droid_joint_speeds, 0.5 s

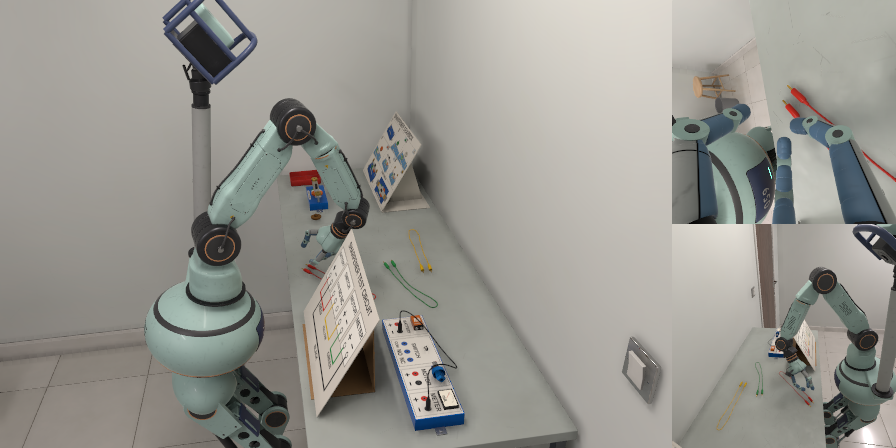R joints -13 26 124 35 55 32, 248 191 69, -50 39 -78, 51 -60 -62, 40, tips 0 -51 146, 14 8 146, -14 9 146. Torso joints 279. Base. Camera 150 -1453 1054, 9 88 -47, 99 -13 -4

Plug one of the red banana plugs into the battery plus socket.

[-0.22, -0.23, 0.21, -0.20, -0.45, 0.40, 0.72, 0.000, 0.000, 0.000, 0.000, 0.000, 0.000, 0.000, 0.000, 0.000, 0.000, 0.000, 0.000, 0.000]
